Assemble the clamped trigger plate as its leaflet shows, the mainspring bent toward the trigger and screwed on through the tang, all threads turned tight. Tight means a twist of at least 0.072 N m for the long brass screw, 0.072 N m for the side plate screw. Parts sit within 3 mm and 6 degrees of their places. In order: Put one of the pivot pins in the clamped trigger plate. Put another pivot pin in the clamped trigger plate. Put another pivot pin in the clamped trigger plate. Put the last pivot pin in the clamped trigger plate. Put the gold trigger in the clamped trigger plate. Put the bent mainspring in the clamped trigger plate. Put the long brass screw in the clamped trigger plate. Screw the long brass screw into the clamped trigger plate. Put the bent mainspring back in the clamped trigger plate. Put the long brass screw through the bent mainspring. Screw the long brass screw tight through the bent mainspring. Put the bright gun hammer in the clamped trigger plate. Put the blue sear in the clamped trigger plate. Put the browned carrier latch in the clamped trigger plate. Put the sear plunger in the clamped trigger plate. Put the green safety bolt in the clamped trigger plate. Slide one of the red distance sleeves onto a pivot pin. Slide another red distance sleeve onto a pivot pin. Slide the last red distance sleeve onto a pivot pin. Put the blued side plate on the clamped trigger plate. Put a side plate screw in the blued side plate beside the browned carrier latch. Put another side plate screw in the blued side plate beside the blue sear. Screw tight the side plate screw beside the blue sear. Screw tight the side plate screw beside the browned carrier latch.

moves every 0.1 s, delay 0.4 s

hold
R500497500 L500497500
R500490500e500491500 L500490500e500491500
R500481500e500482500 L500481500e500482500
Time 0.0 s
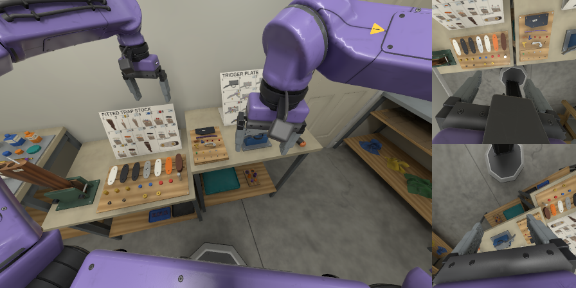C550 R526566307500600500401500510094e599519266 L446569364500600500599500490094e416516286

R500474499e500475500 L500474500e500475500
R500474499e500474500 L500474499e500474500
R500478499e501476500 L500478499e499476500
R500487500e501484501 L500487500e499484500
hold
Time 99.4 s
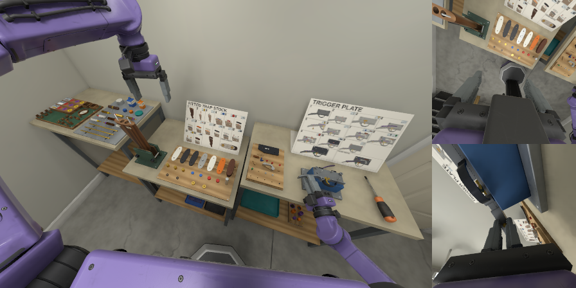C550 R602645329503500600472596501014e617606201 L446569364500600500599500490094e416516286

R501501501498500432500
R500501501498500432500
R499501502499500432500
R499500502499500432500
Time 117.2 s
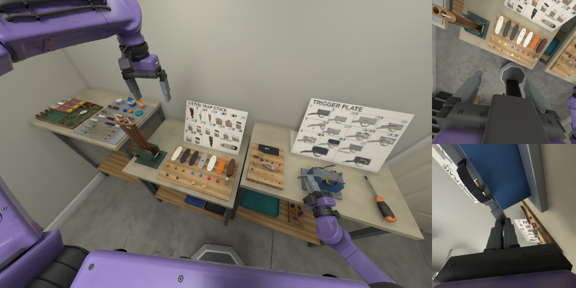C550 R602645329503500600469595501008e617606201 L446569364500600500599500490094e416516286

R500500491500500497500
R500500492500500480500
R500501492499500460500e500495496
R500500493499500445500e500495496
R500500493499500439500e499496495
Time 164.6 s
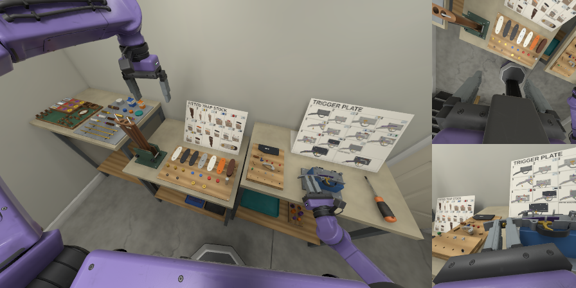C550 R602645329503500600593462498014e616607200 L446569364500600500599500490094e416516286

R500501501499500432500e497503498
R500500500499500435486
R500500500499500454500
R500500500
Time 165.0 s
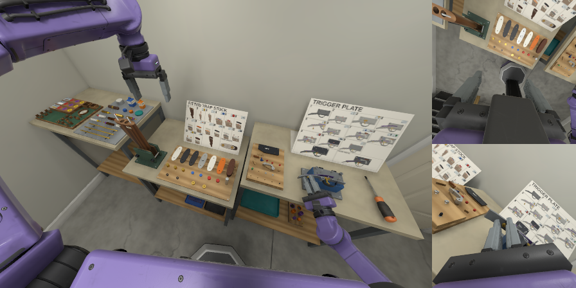C550 R602644329503500600536407499014e614608199 L446569364500600500599500490094e416516286

hold
R500500500500500502500
R500500500501500523500
R500500500501500545500
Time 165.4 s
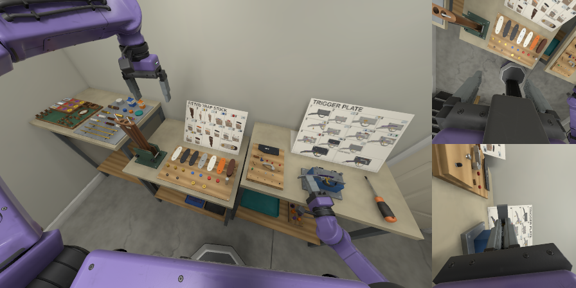C550 R602644328503500600478402501008e613609198 L446569364500600500599500490094e416516286

R500500500501500561500
R500500500501500566500e506495504
R500500500502500567500
R500500501502500568500
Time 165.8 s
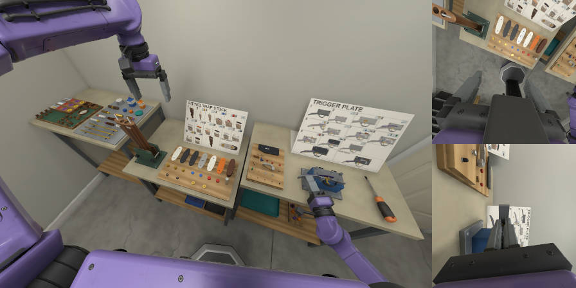C550 R602644329503500600490401500008e614609199 L446569364500600500599500490094e416516286

R500500501501500568500
R500500501501500568500
R500500501501500568500e503497502
R500500501501500568500
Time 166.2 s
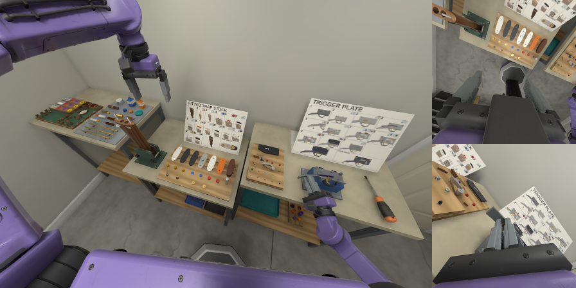C550 R602644328503500600563423498008e615607200 L446569364500600500599500490094e416516286

R500500501501500568500
R500500501501500568500
R500500501501500568500
R500500501501500568500
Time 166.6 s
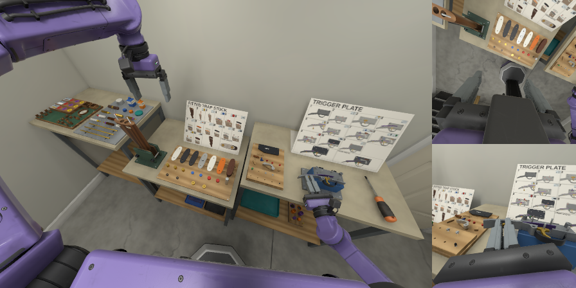C550 R602644329503500600600504497008e616606200 L446569364500600500599500490094e416516286

R499500501501501568500e501499502
R499500501501501569500
R499500501501501569500
R499500501502500564500
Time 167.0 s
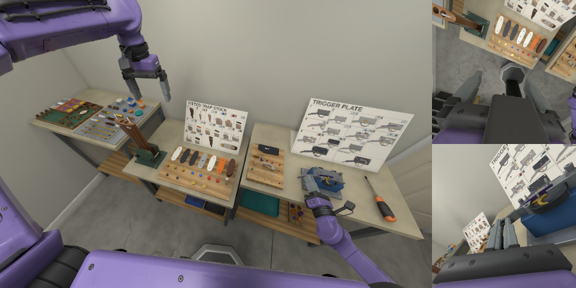C550 R602644329502500600573569498008e616606201 L446569364500600500599500490094e416516286

R499499501501500545500
R499499501501500523500
hold
hold
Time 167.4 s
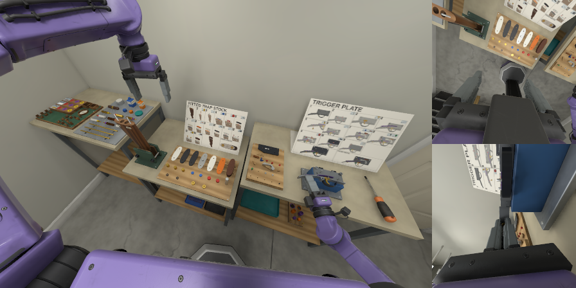C550 R602645329503500600498600500008e616606201 L446569364500600500599500490094e415516286

hold
R499499501500500500510
R499499501500500500506
hold
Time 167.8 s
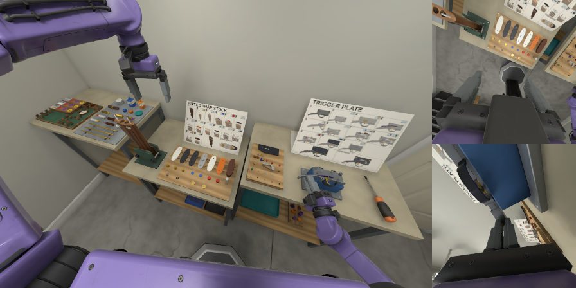C550 R602645329503500600469595501008e616606201 L446569364500600500599500490094e415516286

R500500501500500499500
R500500501500500495500
R500500501500500476500
R500500501499500455500e501500501
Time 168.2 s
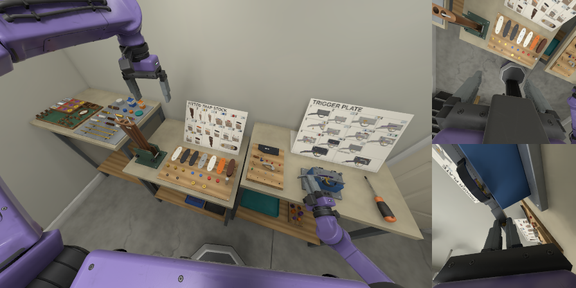C550 R602645329503500600468595501014e617606201 L446569364500600500599500490094e416516286

R500500501499500439500
R500500501499500433500
R500501500499500432500
R500501501498500432500e499501500
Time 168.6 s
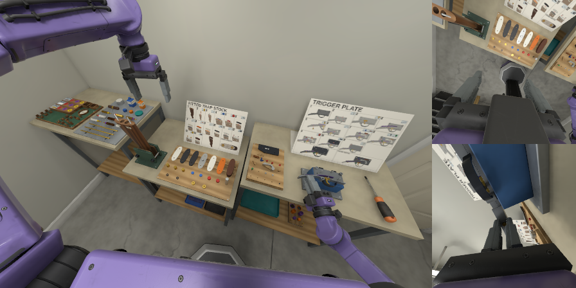C550 R602645329503500600491600500014e617606201 L446569364500600500599500490094e416516286

R500500501498500432500
R500500501498500432500
R500500501499500432500e499502500
R500501501499500432500
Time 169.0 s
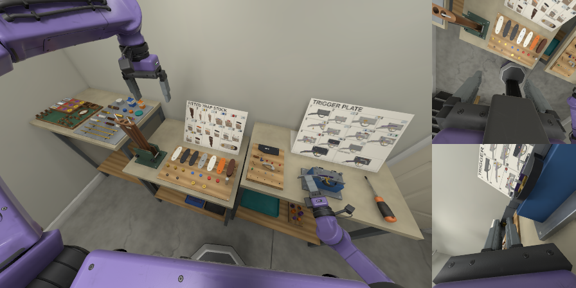C550 R602645329503500600573568498014e616607201 L446569364500600500599500490094e416516286

R500500501499500432500
R500500501499500432500e498502499
R500500501498500432500
R500501501498500431500e499501499
